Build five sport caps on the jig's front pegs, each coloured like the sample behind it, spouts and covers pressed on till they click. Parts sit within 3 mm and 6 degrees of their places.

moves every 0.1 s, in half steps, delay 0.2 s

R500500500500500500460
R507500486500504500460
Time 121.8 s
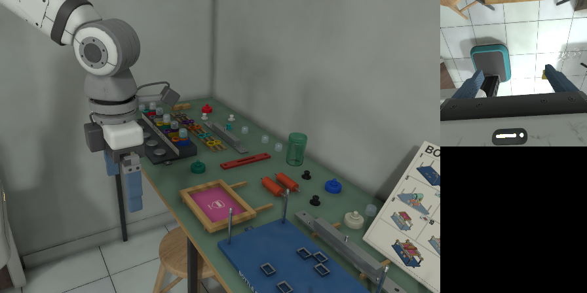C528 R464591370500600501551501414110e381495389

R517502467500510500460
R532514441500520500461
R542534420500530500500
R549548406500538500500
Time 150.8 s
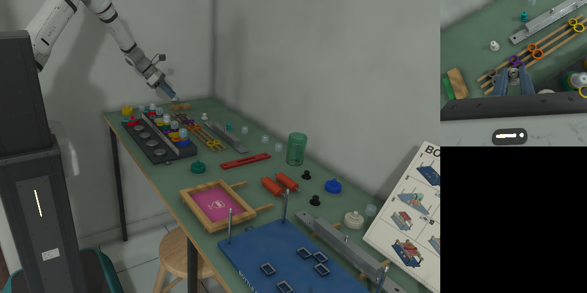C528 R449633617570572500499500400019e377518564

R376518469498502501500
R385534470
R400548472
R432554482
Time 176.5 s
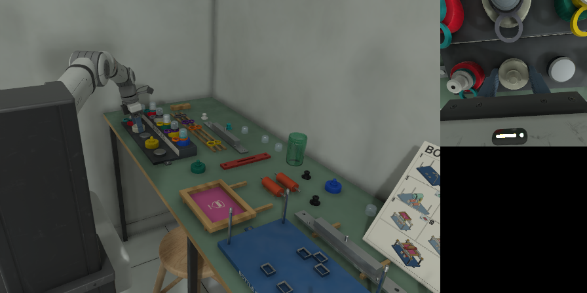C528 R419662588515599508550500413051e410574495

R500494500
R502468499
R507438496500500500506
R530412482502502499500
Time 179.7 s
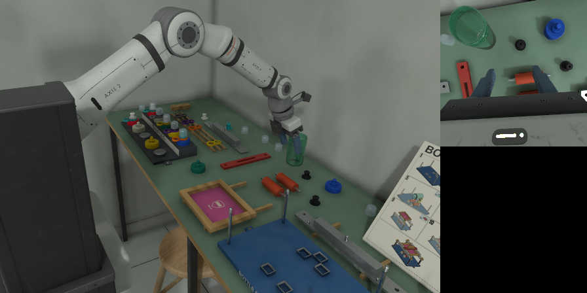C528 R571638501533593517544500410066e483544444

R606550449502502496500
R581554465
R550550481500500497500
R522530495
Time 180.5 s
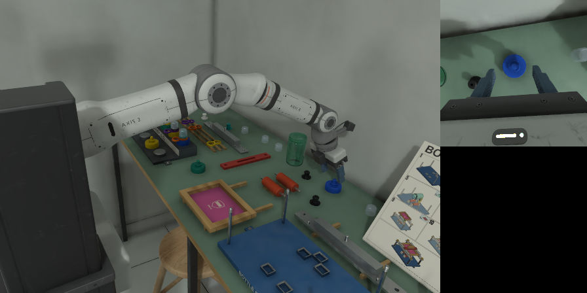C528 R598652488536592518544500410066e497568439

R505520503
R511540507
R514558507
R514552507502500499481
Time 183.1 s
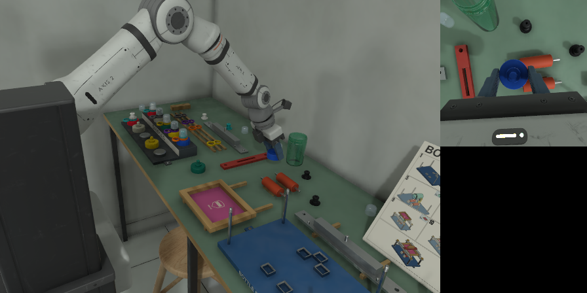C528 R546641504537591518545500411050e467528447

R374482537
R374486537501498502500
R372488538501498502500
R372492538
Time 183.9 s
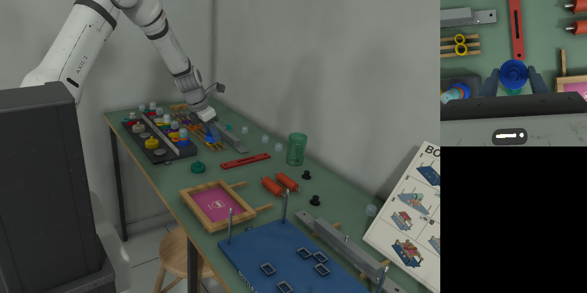C528 R495635521536591519547500412050e439515453

R374516537500498500500
R377526537
R385542535
R400556530500498503500
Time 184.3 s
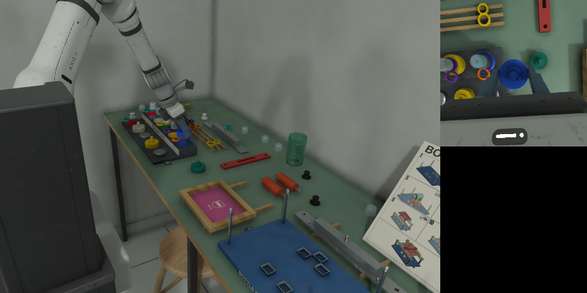C528 R469638529536591520549500413050e427515458

R433562520
R464556510
R487534503
hold
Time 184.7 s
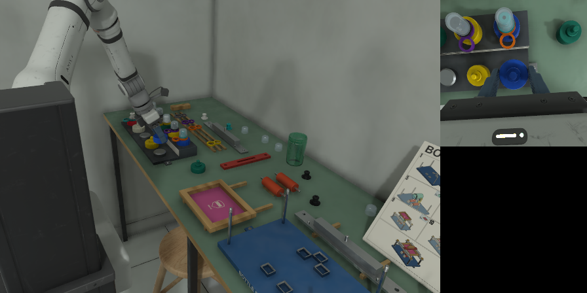C528 R451649535535591520549500413050e421522467

hold
hold
R502500499
R502502499
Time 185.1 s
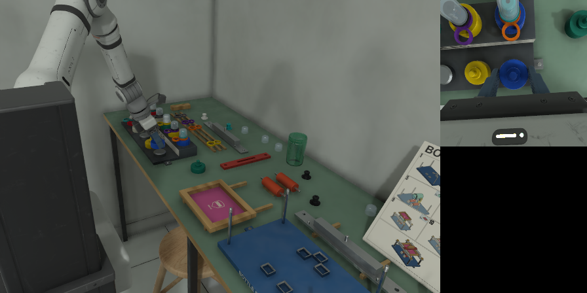C528 R450651535535591520549500413050e421523468

R504514502
R508526506
R507532505
R503530500
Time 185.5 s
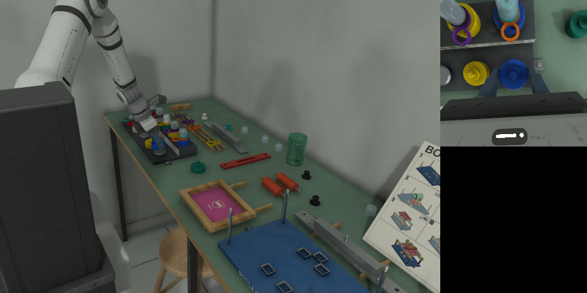C528 R451654535535591520549500413050e421525470

R499526498
R500524500
R500518500
R500510500
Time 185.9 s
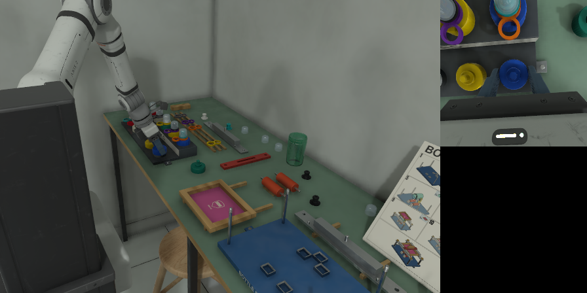C528 R452660536535591520549500413050e422528473

hold
hold
R500502500500500500510
hold
hold
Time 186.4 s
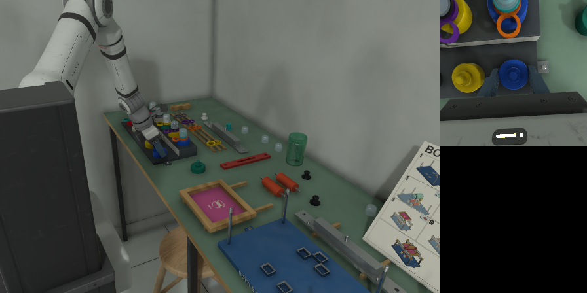C528 R452661536535591520549500413051e422529473

hold
R500496500
R500476500498500501500
R503452497498500504506
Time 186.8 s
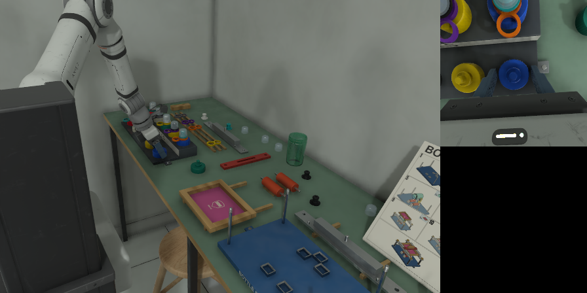C528 R452661536535591520549500413060e422529473

R518432490497500508500
R539426477490500513500
R564442464487500519500
R583466453485500523500
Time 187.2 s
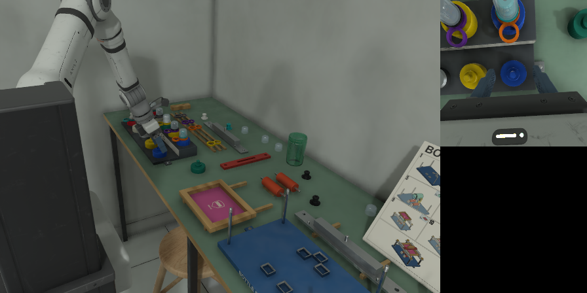C528 R454651534532593518549500413066e425522466

R595494442485500526500
R597510441484500527500
R594524444484500524500
R583532450486500520500
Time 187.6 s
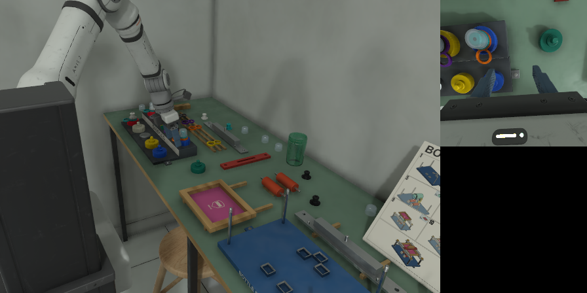C528 R470646524515599509549500413066e438520460

R563536462489500515500
R540532473495500510500
R518520487498500504500
R506506495
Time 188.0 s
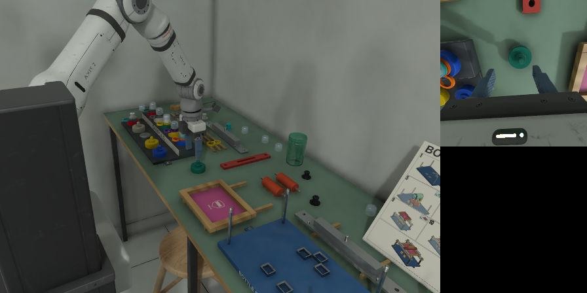C528 R485652515501600500549500413066e451526460

hold
hold
R501520502
R501542504
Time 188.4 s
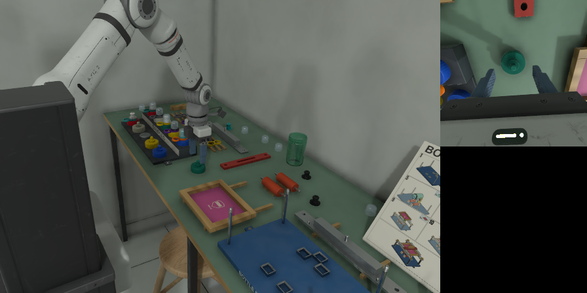C528 R487654513500600500549500413066e451527460

R501556504
R500552503500500500481
R500534500
R500518500
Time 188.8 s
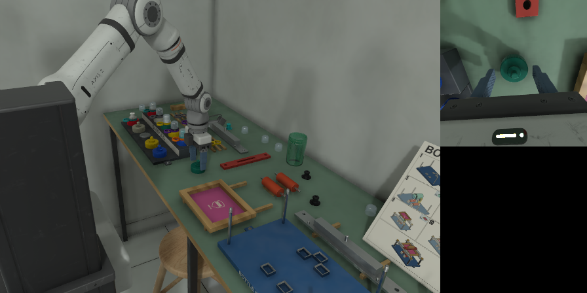C528 R487663514500600500549500413063e454533464

hold
hold
hold
R500502500500500500497
hold
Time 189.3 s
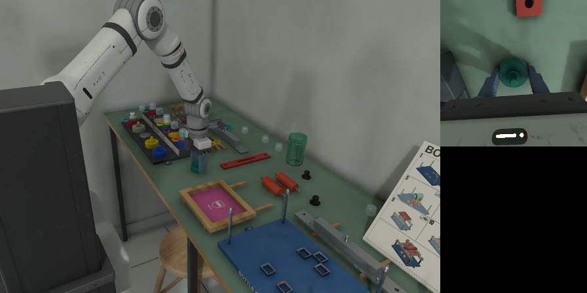C528 R487665514500600500549500413050e454534465

hold
R501474504
R498444513
R478414532
R452410552
R425426569
R406448575
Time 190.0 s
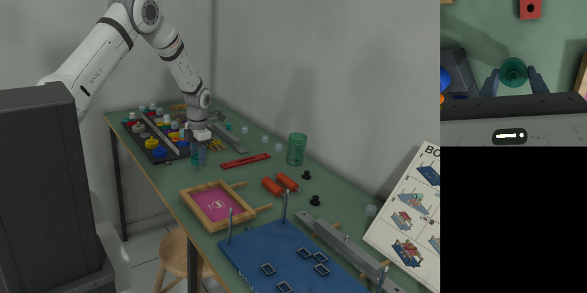C528 R484653518500600500549500413050e448527462

R392472577
R389484579
R390498581
R394508583
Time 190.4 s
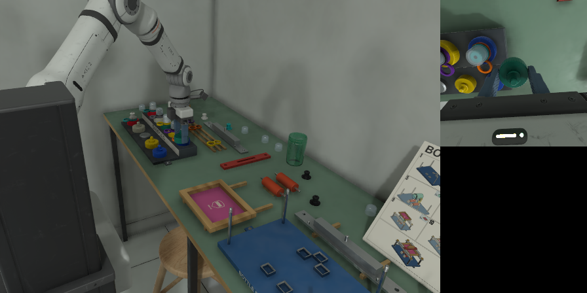C528 R465643534500600500549500413050e436527467

R397518586
R402524592
R419530599
R435534600
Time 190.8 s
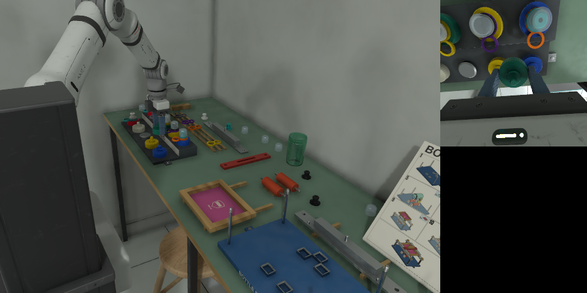C528 R444645551500600500549500413050e426536477

R462532582
R484524558
R499512530
hold
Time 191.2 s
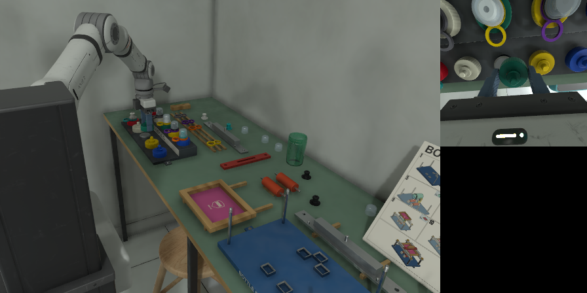C528 R432652569500600499550499413050e421552487

hold
hold
hold
hold
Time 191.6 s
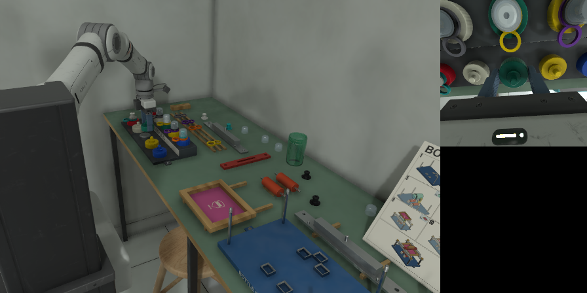C528 R432652572500600500550500413050e421554488

R495500497
R488504495
R484514493
R486522493
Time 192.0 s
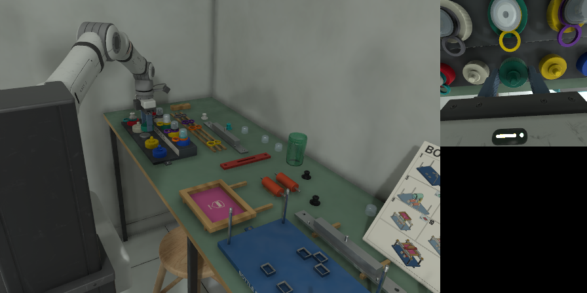C528 R431653571500600500550500413050e421553488

R493528495
R497530497
R499528498
R500522500
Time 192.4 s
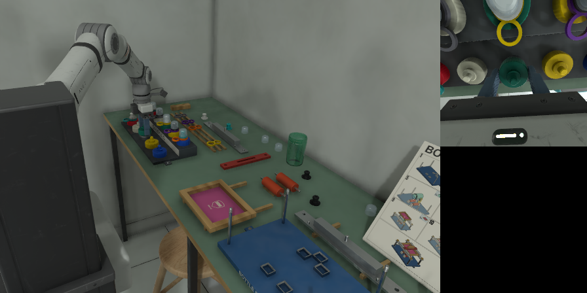C528 R429658570500600500550500413050e420555489

R498516501
R500510500
hold
hold
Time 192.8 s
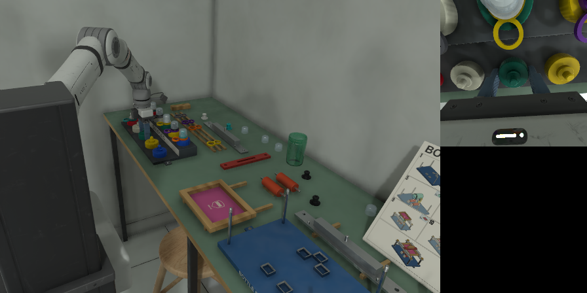C528 R429662570500600500549500413051e420557490

R500502500500500500510
R500502500500500500509
hold
hold
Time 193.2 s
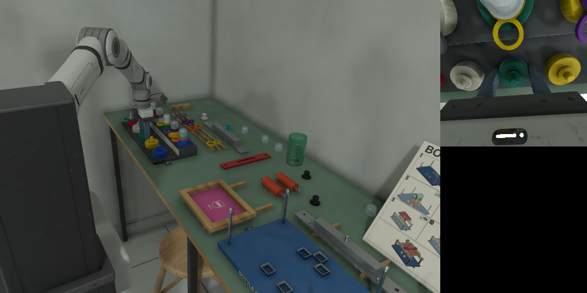C528 R429662570500600500550500413061e420557490

R500482500
R502454499
R515424490500502497484
R542404475503502495500
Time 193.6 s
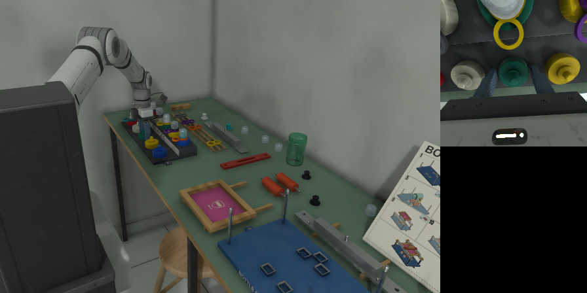C528 R429658570500600500550500413060e420555489

R569404457503502495500
R591418443503502495500
R603438436502504493500
R610454432503504492500
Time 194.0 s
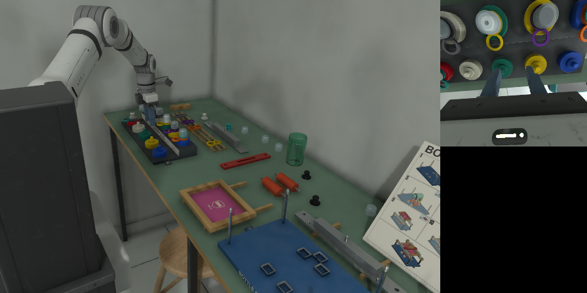C528 R441640563503600502548500412044e424539480

R615464428503504492500
R616472427503504492500
R618478428503504492500
R616482430505504490500
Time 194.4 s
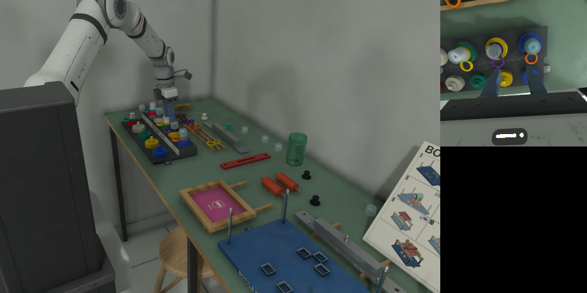C528 R464632548509599505546500411044e433527469

R618486428504504489500
R616488427504504489500
R618492428504504489500
R618496428504504489500
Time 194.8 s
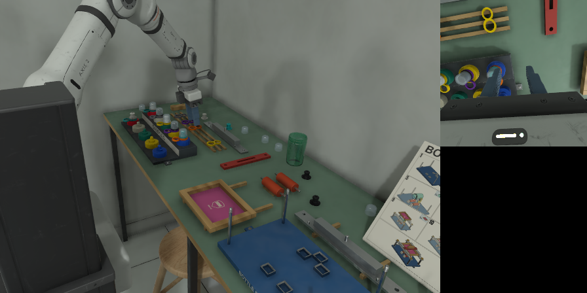C528 R488629533516598508543500410044e442521459

R618498428504506489500
R618500428505506490500
R619502427505506490500
R619504427504504489500
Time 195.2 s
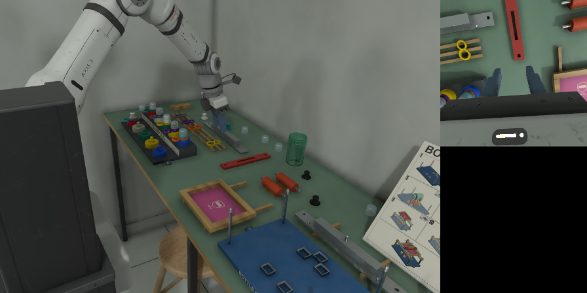C528 R512629518523597510540500408044e452519451

R619506430504504489500
R619508430504504489500
R619512430504506489500
R619512430504506489500
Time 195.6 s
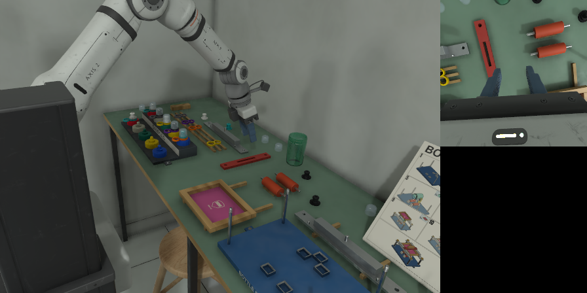C528 R536630503530595512537500407044e462522444

R619514430504504489500
R620516431504504489500
R619520430504504489500
R619522433504506489500
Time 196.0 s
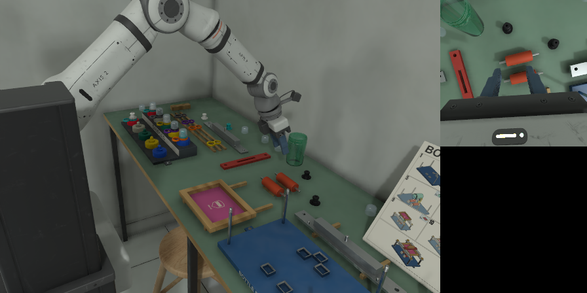C528 R561633488537592514534500406044e474527438

R619522433504506489500
R619526433502504490500
R619530433502504490500
R617536434502504490500
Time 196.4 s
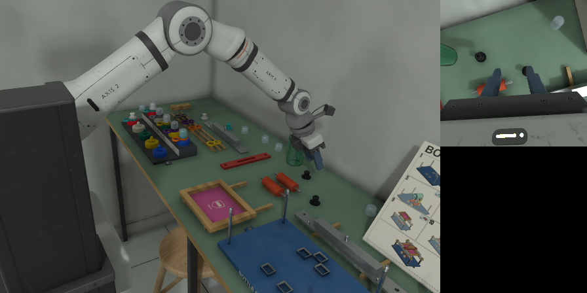C528 R585638474543589515531500405044e486538432

R615544438502504490500
R612552444502504493500
R594556456502502493500
R564554474
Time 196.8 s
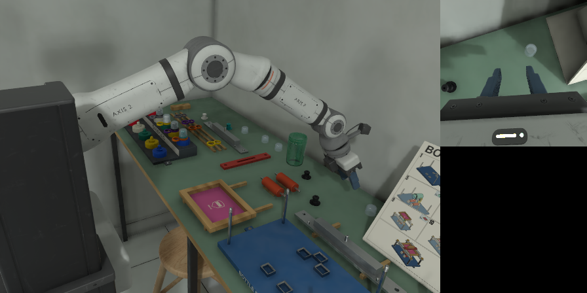C528 R608646461548586515529500404044e499557426

R535538491
R513518500500502497500
R504504502
hold
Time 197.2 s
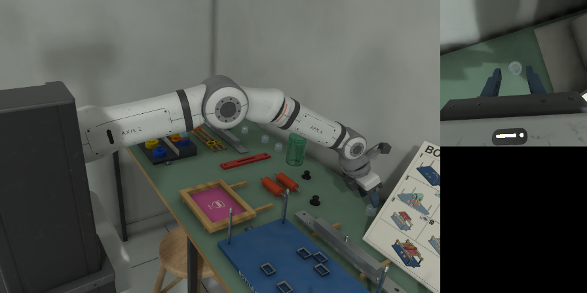C528 R617655457550585515528500404044e504571424

hold
R506514500
R511526501
R514538501
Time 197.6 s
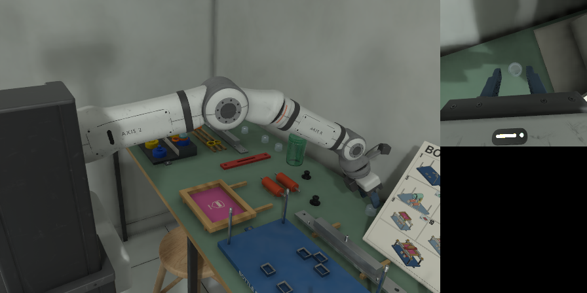C528 R617655457551585515528500404044e504572424

R514536504500500500476
R507524502
R504512502
hold
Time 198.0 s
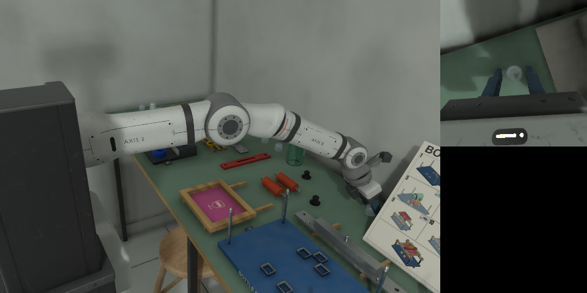C528 R620662458551585515528500404032e505582424

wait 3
R500500500500500500493
R500500500500500500504
hold
hold
R490480501
R476460502
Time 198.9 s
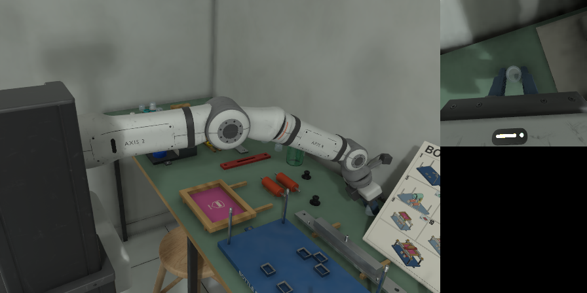C528 R620662458551585515528500404026e505583424

R452448512
R429458524
R408462537
R393464544501502502500
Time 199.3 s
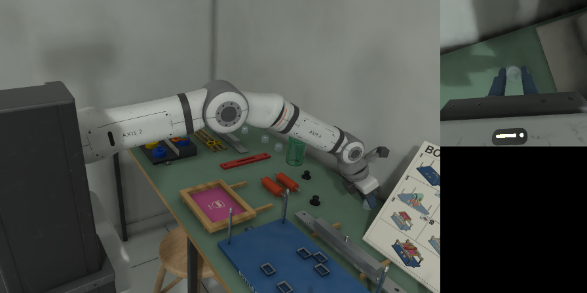C528 R614655459551585515528500404026e501564426

R384466549
R380472550500502503500
R380474553498502501500
R380476553
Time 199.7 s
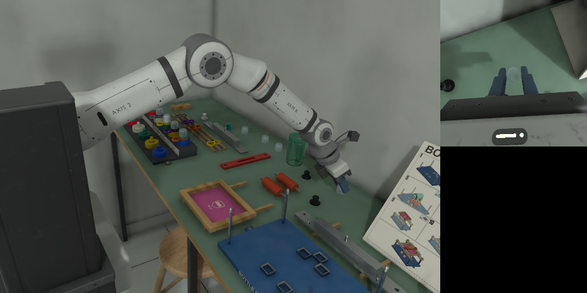C528 R593648468551585515527500404026e490543431

R380478553501502502500
R378480551
R380480553500504503500
R380480553
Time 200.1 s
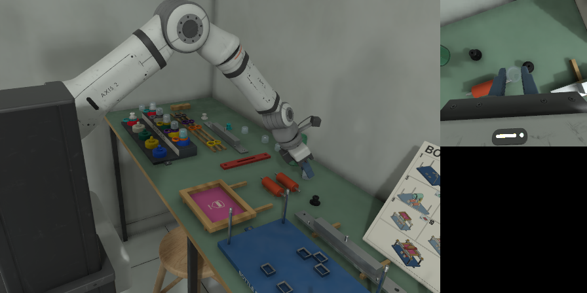C528 R569643479552584513525500403026e476530437

R380482553500504503500
R380482550
R384482549
R390484547500502500500
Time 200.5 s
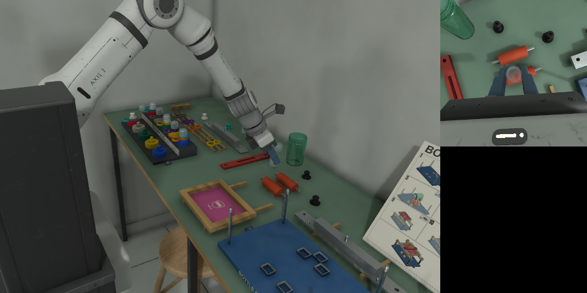C528 R545639490552585512523500403026e463521443

R410488540
R437492528
R468496514
hold
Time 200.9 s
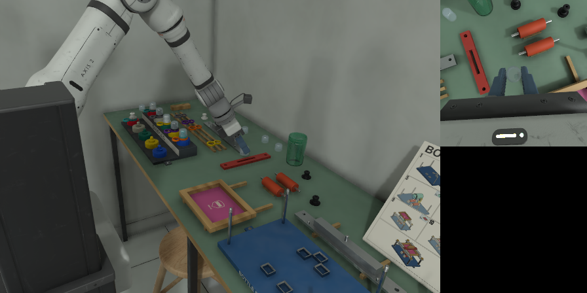C528 R524636499552584512522500402026e452516446

hold
hold
hold
hold
B504500500
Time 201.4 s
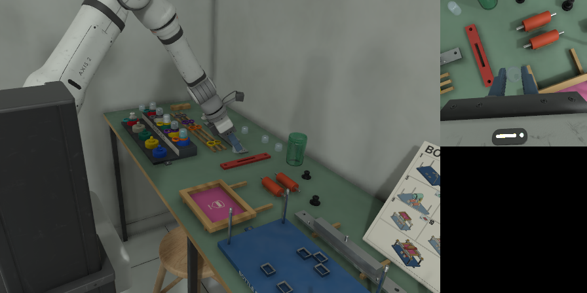C528 R522635501552585512522500402026e451516446

B510500499
B517500499
B524500498
B531500498
B538500497
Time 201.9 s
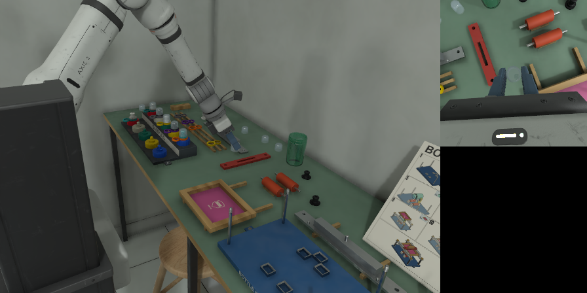C528 R519635505552585512522500402026e448516452

B543500496
B548500495
B552499494
B555499493
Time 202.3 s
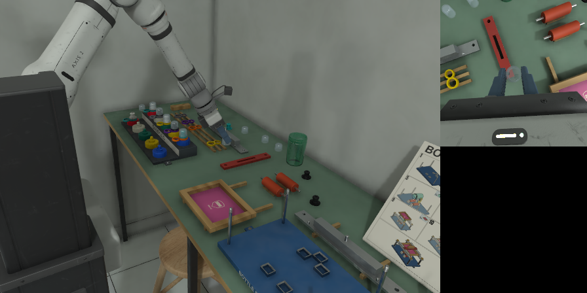C528 R511635518552585512522500402026e439516466

B557499493
B559499494
B558499495
B557499496
